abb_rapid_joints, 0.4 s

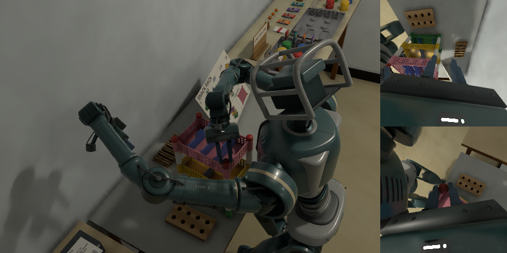R joints 96 8 -72 110 -65 77 -23, 230 116 362, -33 41 -85, 78 63 0, 23. L joints 109 35 -87 52 -63 109 -82, 548 245 418, -12 -35 -93, 95 -32 0, 34. Torso joints 362. Base. Camera -150 789 1291, 43 -57 -70, -85 -52 -10
T_ROB_R: MoveAbsJ [95.5,7.6,-71.6,110.5,-65.1,76.6,-23.1], vmax, fine, tool0;
T_ROB_R: g_MoveTo 23.3;
T_ROB_L: MoveAbsJ [109.0,34.8,-86.7,52.4,-62.9,109.2,-82.2], vmax, fine, tool0;
T_ROB_L: g_MoveTo 33.8;
Set_torso [361.5];
Set_base [0.0,0.0,0.0];

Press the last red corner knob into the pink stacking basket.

T_ROB_R: MoveAbsJ [94.5,7.9,-72.6,111.1,-66.2,75.8,-23.4], vmax, fine, tool0;
T_ROB_R: g_MoveTo 0.0;
